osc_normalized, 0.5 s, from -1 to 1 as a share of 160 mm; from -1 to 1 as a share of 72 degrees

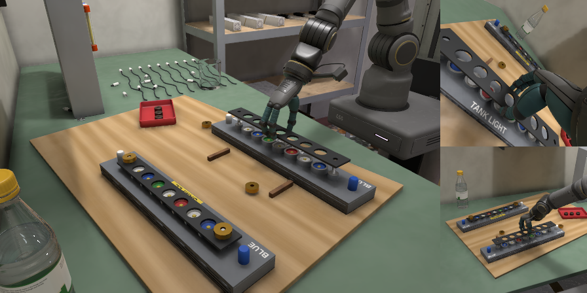R 502 104 86, 0 0 -100, 99 16 0, 38, tips 13 14 104, 18 64 105, 3 65 105. Base. Camera 911 654 411, -38 -80 -47, -90 44 -3

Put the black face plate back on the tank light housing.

[0.002, -0.001, -0.084, 0.006, -0.004, 0.000, 0.43, 0.000, 0.000, 0.000, 0.000, 0.000, 0.000, 0.000, 0.000, 0.000, 0.000, 0.000, 0.000]
